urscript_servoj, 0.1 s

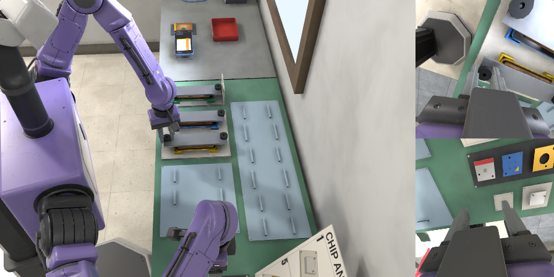R joints 155 96 36 133 -40 -128 103, 353 -347 981, 0 0 -100, -28 -96 0, 63. L joints 151 6 17 131 -23 -30 136, 373 167 880, 0 0 -100, 100 -4 0, 25. Torso joints 724. Base. Camera 213 -705 1879, 22 62 -76, 94 -34 0
servoj([2.7108, 1.6800, 0.6336, 2.3251, -0.7009, -2.2392, 1.7904]) # right
rq_move(83) # right
servoj([2.6342, 0.0977, 0.2980, 2.2785, -0.4031, -0.5252, 2.3708]) # left
rq_move(186) # left
set_torso([0.724])
set_base([0.000, 0.000, 0.0000])

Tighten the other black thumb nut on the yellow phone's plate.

servoj([2.7111, 1.6780, 0.6325, 2.3248, -0.7016, -2.2366, 1.7896]) # right
servoj([2.6193, 0.1409, 0.3134, 2.2777, -0.4891, -0.5507, 2.2999]) # left
rq_move(208) # left
